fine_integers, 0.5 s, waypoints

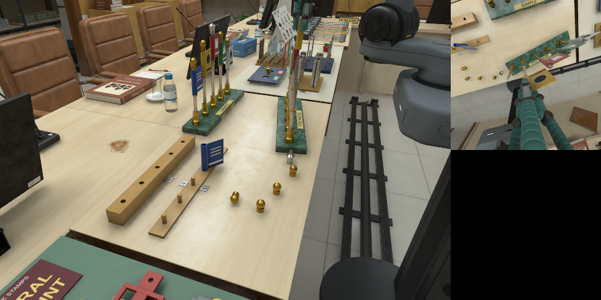R 433 -157 375, 3 2 -100, 46 -89 -1, 17. Base. Camera 295 844 535, 30 -80 -52, -94 -35 0
43272,-15658,37455,-30407,-7320,-531,1745,0,0,0

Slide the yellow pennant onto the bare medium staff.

43268,-15749,36275,-30409,-7320,-516,1292,-1,1,0
